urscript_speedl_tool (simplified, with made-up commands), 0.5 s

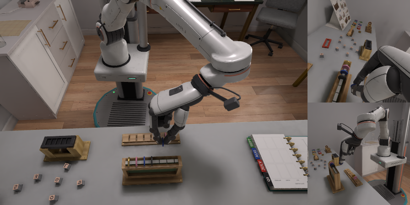R 30 479 242, -9 94 -33, -99 -6 10, 0, tips 22 57 176, 24 77 178, 9 62 93, -14 58 83, -30 58 75. Camera 657, 0 78 63, 100 0 0

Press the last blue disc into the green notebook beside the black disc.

speedl(in_tool([0.067, 0.010, 0.062, 0.00, 0.00, 0.00]), a=5)
rq_move(255)
set_thumb([0.000, 0.000, 0.000])
set_index([0.000, 0.000, 0.000])
set_middle([0.000, 0.003, -0.004])
set_ring([-0.001, 0.005, -0.003])
set_little([-0.001, 0.002, -0.003])
